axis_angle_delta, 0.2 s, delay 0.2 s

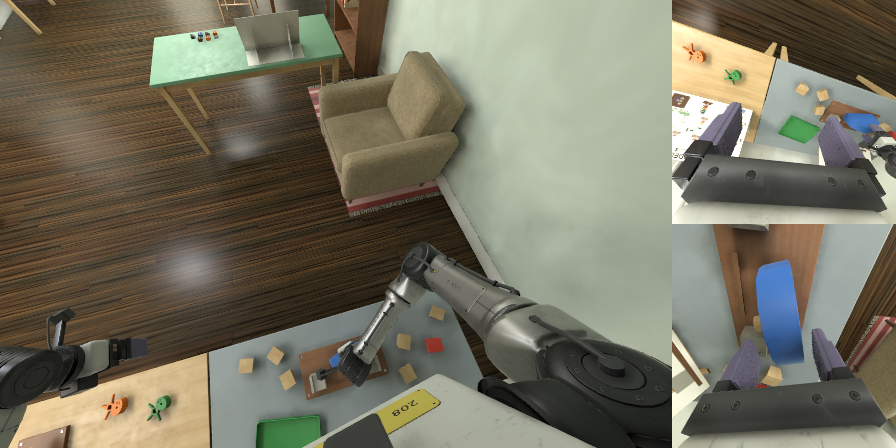R 102 -31 135, 0 0 -100, 99 13 0, 64. L 341 450 436, 0 0 -100, 0 -100 0, 94. Base. Camera 215 -23 1009, 38 -16 -91, -39 -92 0

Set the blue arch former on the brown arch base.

right position: 0.1 0.1 -3.2; rotation: 0.06 -0.40 0.91 0.2; gripper: 2.4
left position: 0.0 0.0 0.0
base: 0.0 0.0 0.0
